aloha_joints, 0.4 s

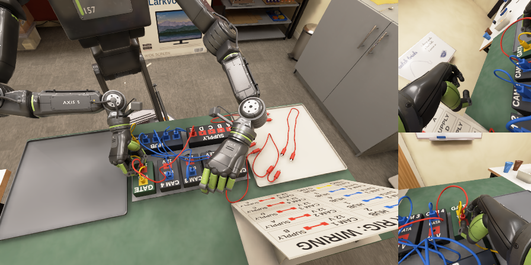R joints 53 29 -89 103 -2 -84 145, 531 -79 63, 51 35 -79, 66 -74 10, 2, tips 18 33 108, 18 55 110, 6 45 63, -10 43 56, -22 42 51. L joints 64 17 -56 39 117 -43 -87, 705 70 149, 41 -35 -84, -29 82 -49, 13, tips 17 -27 107, 17 -67 108, 6 -43 75, -10 -40 66, -21 -39 60. Torso joints 431. Base. Camera 812 -51 625, -48 29 -82, 46 89 5
[1.109, 0.297, -0.977, 0.688, 2.047, -0.754, -1.527, 0.13, 0.017, -0.027, 0.107, 0.017, -0.067, 0.108, 0.006, -0.043, 0.075, -0.010, -0.040, 0.066, -0.021, -0.039, 0.060, 0.927, 0.501, -1.562, 1.791, -0.026, -1.461, 2.526, 0.02, 0.018, 0.033, 0.108, 0.018, 0.055, 0.110, 0.006, 0.045, 0.063, -0.010, 0.043, 0.056, -0.022, 0.042, 0.051, 0.431, 0.000, 0.000, 0.000]

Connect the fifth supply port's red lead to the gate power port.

[1.109, 0.295, -0.977, 0.685, 2.047, -0.755, -1.528, 0.14, 0.017, -0.027, 0.107, 0.017, -0.067, 0.108, 0.006, -0.043, 0.075, -0.010, -0.040, 0.067, -0.021, -0.039, 0.060, 0.923, 0.493, -1.571, 1.778, -0.037, -1.466, 2.522, 0.00, 0.021, 0.059, 0.089, 0.025, 0.029, 0.088, 0.006, 0.044, 0.063, -0.010, 0.043, 0.056, -0.022, 0.041, 0.051, 0.431, 0.000, 0.000, 0.000]
